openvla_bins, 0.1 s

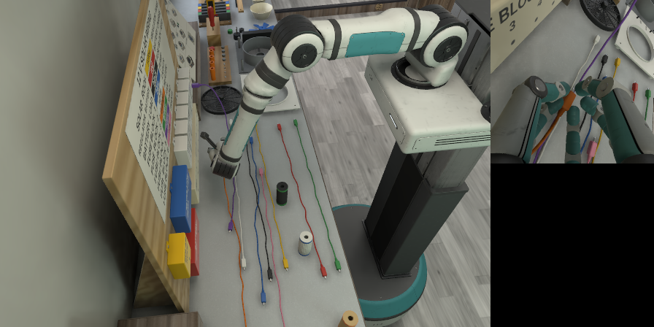R -74 -43 1294, -6 -19 98, 98 19 10, 23, tips 0 -18 147, 18 -5 147, 11 15 147, -11 18 148, -18 -8 147. Base. Camera 1059, -5 -65 -76

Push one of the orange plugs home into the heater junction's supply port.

128 128 128 128 128 128 33 128 128 128 128 128 128 128 128 128 128 127 128 128 128 128 128 128 128
